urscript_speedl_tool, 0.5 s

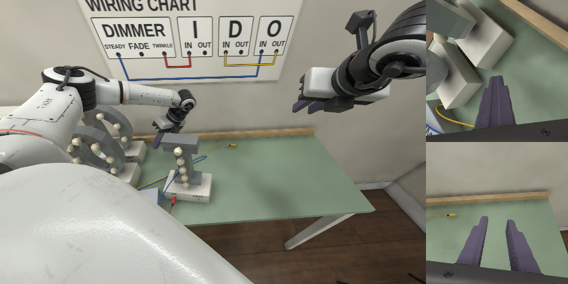R 258 232 368, 12 75 66, 99 0 -17, 31. L -255 479 458, -61 79 -12, 46 47 75, 0. Base. Head 35 45. Camera 571, 0 71 71, 100 0 0

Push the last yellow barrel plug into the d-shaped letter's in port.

speedl(in_tool([0.000, 0.000, 0.000, 0.00, 0.00, 0.00]), a=5) # right
rq_move(194) # right
speedl(in_tool([0.002, 0.001, 0.057, 0.13, -0.12, -0.12]), a=5) # left
rq_move(255) # left
set_base([0.000, 0.000, 0.000])
set_head([0.00, 0.00])
